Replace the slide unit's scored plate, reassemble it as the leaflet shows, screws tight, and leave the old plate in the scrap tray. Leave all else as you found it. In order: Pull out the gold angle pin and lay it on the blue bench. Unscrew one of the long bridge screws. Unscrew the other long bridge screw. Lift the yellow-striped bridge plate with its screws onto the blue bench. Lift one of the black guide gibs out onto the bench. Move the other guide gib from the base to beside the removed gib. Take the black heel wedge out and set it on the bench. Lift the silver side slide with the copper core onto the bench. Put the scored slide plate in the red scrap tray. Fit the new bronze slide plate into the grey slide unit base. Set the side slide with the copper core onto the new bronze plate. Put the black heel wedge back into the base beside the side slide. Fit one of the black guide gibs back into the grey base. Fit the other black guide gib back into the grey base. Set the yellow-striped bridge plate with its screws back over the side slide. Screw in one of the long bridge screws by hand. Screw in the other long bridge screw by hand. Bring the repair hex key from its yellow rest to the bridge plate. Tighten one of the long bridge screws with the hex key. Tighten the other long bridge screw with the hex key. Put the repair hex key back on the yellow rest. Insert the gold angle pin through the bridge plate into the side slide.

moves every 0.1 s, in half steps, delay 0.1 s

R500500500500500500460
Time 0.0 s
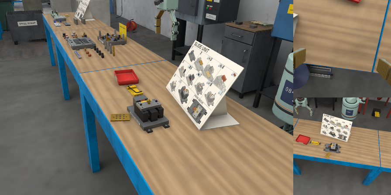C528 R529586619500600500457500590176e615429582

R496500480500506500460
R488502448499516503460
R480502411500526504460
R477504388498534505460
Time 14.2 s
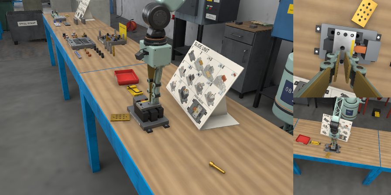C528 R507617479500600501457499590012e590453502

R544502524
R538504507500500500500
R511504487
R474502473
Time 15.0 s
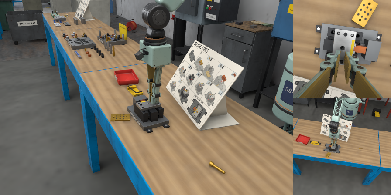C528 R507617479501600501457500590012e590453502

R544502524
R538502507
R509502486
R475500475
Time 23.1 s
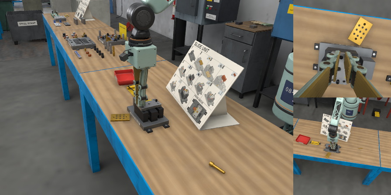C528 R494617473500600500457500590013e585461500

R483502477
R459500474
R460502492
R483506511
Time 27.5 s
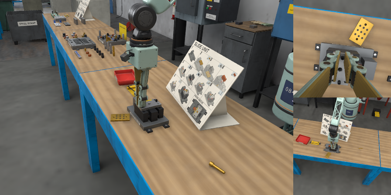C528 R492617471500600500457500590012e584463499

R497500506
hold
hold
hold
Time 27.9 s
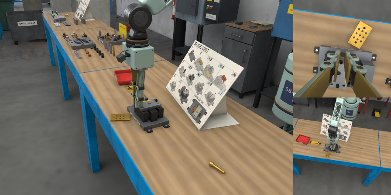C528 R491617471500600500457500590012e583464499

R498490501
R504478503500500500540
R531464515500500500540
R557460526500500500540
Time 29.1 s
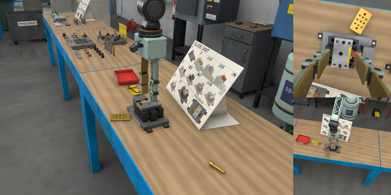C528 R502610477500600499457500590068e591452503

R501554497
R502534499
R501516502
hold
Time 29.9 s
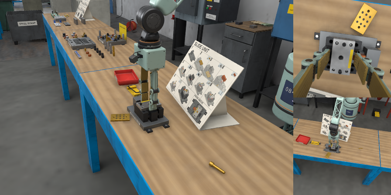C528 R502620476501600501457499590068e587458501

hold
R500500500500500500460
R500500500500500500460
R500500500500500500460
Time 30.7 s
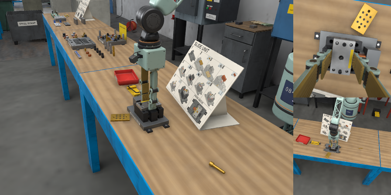C528 R502620476501600501457500590055e587458501

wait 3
R500494500
R500490500
R500486500
R500484500
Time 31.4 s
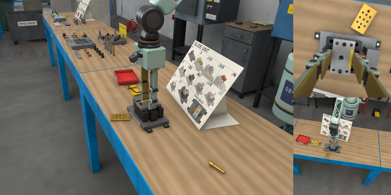C528 R502619476501600501457500590055e587457501

R500488500500496500500
R500490500500492500500
R500492500
R500494500500496500500
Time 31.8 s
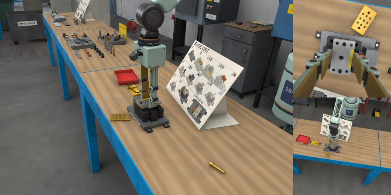C528 R502617476501600501454500589055e588456501

hold
hold
R500496500
hold
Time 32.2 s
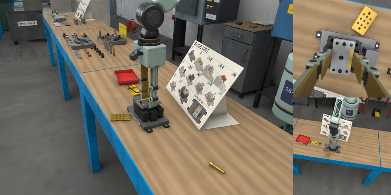C528 R502617476501600501453500588055e588456501

R500492500
R500472500500502500500
R502448499500506500500
R502430499500506500500
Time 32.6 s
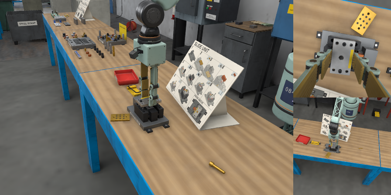C528 R502614476501600501454500589055e589455501

R501426497500506500500
R506430486
R513438464
R525466432
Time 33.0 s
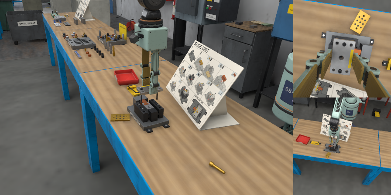C528 R503599474500600500457500590055e594447502

R535496404
R541512390
R544514386
R543512389
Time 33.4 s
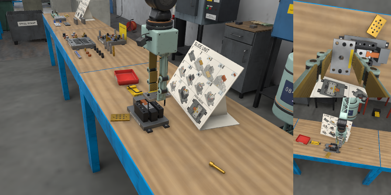C528 R510599454500600502457498590055e599446492

R542514387
R542516387
R544516386
R544516386
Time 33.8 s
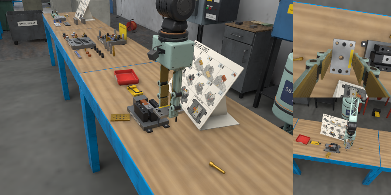C528 R520602431501600502457499590055e603449478

R542516392
R537528403
R529546421
R518568452
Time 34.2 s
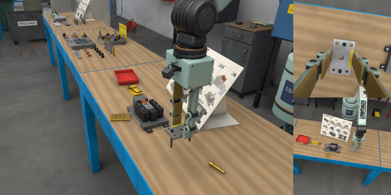C528 R528608409500600502457498590055e607454464

R509584479
R503588496
R499580503
R499568503
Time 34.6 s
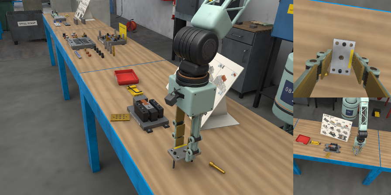C528 R530625404501600501457499590055e604464457

R499558503
R501538502
R499518503
R501504502
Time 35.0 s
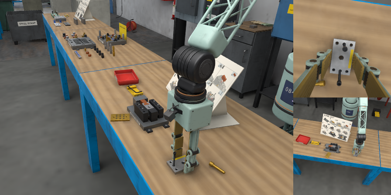C528 R530636404501600501457500590055e600472455

hold
R500502500
hold
R500504500500500500515
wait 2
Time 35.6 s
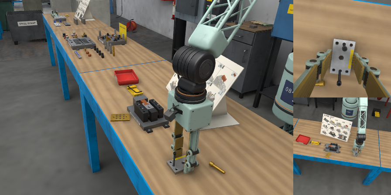C528 R530636404501600501457500590055e600472455

hold
hold
hold
R500496500
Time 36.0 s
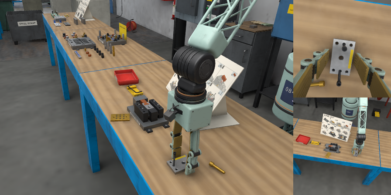C528 R530636405501600501457500590070e600472455

R500468500
R500432500500500500538
R500396500
R497388504
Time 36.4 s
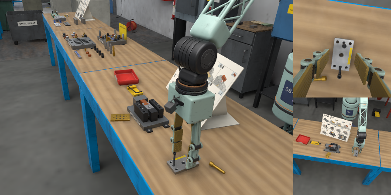C528 R530627405500600500457500590072e602468456

R489398517
R479420538
R461454568
R448480593
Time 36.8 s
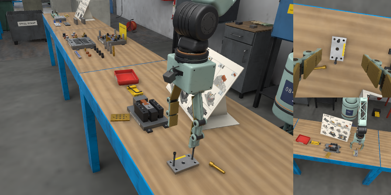C528 R527607410500600500457500590108e607455463

R438496605
R437500608
R437500608
R438500610
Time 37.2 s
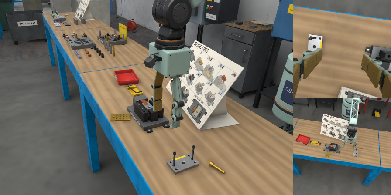C528 R514606431501600500457501590108e600454475

R438500610501500502500
R438500610
R436502611
R440504604
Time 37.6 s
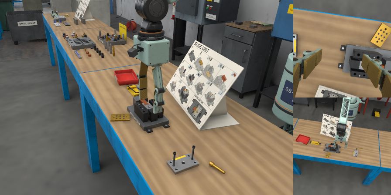C528 R501606454501600499457501590108e593456489

R452520584
R467536561
R481542533
R493536513
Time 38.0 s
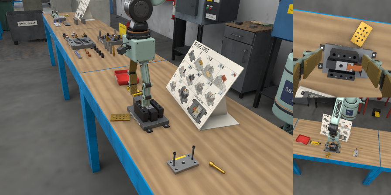C528 R491611470501600499457501590108e585460499

R500520500
hold
hold
hold
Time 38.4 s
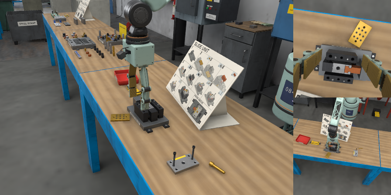C528 R491614471500600500457500590109e584463499

R500522500
R500540500501502502500
R500554500
R502550499
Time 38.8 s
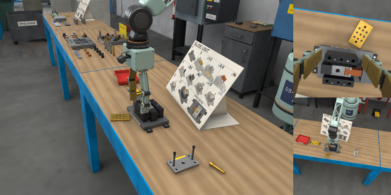C528 R491620471500600500458500591108e583465499

R500538500
R498524501
R500510500
hold
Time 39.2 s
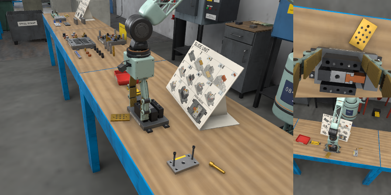C528 R491627471500600501458499591109e580469498

hold
R500498500500500500460
R500500500500500500460
R500500500500500500460
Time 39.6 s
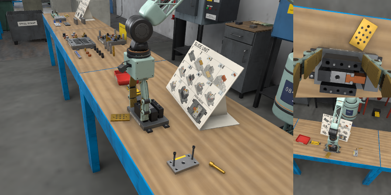C528 R491627471500600500458499591102e580469498

R500500500500500500460
R500500500500500500490
R500500500500500500490
R500500500500500500490
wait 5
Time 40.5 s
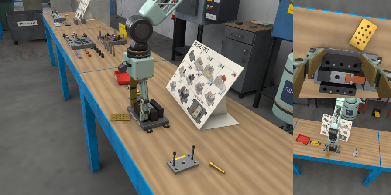C528 R491627471499600500458499591095e580469498

hold
hold
R500470500
R501442497
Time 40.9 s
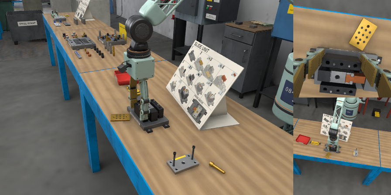C528 R491627471499600501458499591095e580469497

R506426481
R512436458
R522472427
R529500401
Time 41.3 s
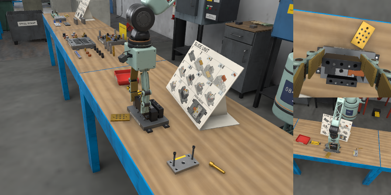C528 R492616467499600500458500591095e585463497

R533520387
R537520385
R536518388
R532522395497498499500
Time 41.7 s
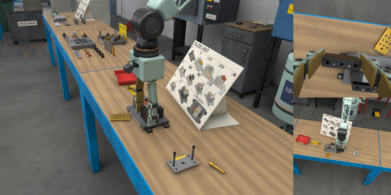C528 R499619445500600502458498591095e588466483

R524536422
R515546451
R508546480
R501528497
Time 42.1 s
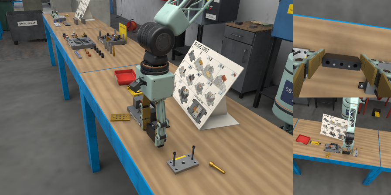C528 R505627428500600502457498590095e589473471

R500514504
R499508503
R501502502
hold
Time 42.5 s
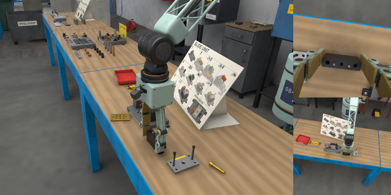C528 R505632428500600500457500590095e588475471

hold
R500504500499500498514
hold
hold
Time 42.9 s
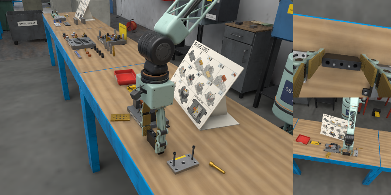C528 R505632427500600501457499590100e588476471

hold
R500494500
R500464500
R502430504
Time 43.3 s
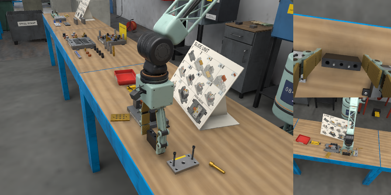C528 R505632428501600500457500590110e587476471

R505414522
R508426550500500500500
R514450586
R518466611
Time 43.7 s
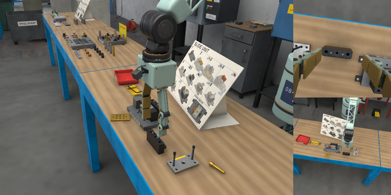C528 R506616434499600500457500590110e592464476

R518480624
R519480626
R520478627
R518482624
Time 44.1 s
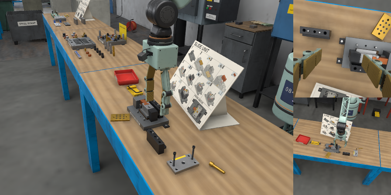C528 R510611460499600499457501590110e595452491

R515496605
R512514582
R506526546
R504530520
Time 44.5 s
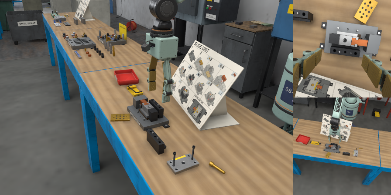C528 R513611480499600498457501590110e596445504

R499522503
hold
hold
hold
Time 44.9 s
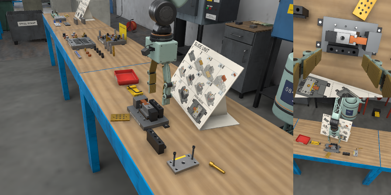C528 R513614481500600500457500590110e594447504

R500520500
R500540500
R500554500
R500550500
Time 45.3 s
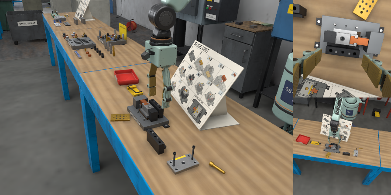C528 R513620481500600500457500590110e592449504

R500536500
R500524500
R501510502
hold
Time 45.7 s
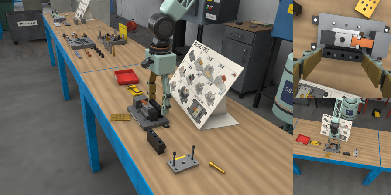C528 R513627481500600500457500590110e589454503

R500500500
R500500500500500500460
R500500500500500500460
R500500500500500500460
R500500500500500500460
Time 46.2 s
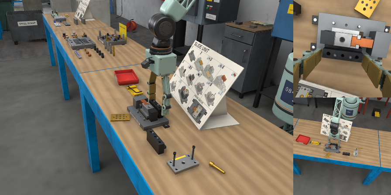C528 R513627482500600500457500590108e589455503

R500500500500500500460
R500500500500500500490
R500500500500500500490
R500500500500500500490
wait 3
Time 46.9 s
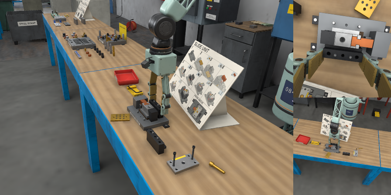C528 R513627482500600500457500590095e589454503

hold
hold
R498502501504500503500
hold
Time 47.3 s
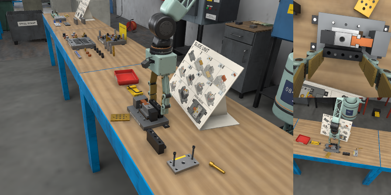C528 R513626482500600501457499590095e589454502

R497504499
R497502499
R497486499
R497468499
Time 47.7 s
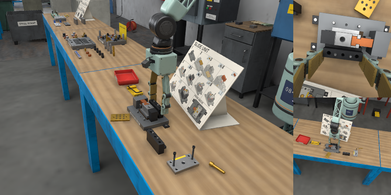C528 R513627482500600501457500590095e589454503

R497448499
R499436498
R503428485
R507428467
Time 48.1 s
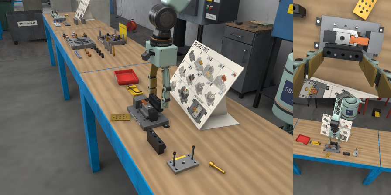C528 R513617481500600501457499590095e592449503

R515450435
R521476407
R526494391
R528496386
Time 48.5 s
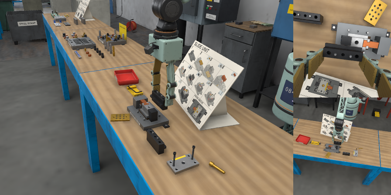C528 R516609466500600501457499590095e598445497

R526496387497500499500
R526500391
R520522410
R517546434
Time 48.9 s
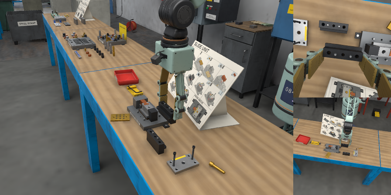C528 R522610443501600502457499590095e601448483

R509570466
R502580487
R500572500
R499552503
